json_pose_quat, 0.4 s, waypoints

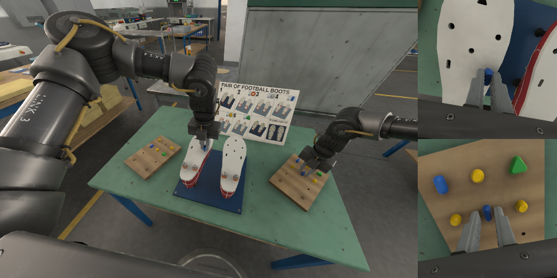R 542 -362 40, 0 0 -100, -64 -77 0, 21. L 501 90 174, 0 0 -100, -11 -99 0, 11. Base. Camera 131 13 593, 70 12 -71, 16 -99 0
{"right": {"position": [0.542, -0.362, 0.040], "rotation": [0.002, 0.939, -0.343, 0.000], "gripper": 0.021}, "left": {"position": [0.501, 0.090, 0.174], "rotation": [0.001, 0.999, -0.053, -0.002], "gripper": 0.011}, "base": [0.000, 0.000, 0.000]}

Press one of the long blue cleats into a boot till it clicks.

{"right": {"position": [0.541, -0.362, 0.031], "rotation": [0.001, 0.939, -0.343, 0.001]}, "left": {"position": [0.502, 0.090, 0.157], "rotation": [0.001, 0.999, -0.053, -0.001], "gripper": 0.000}}
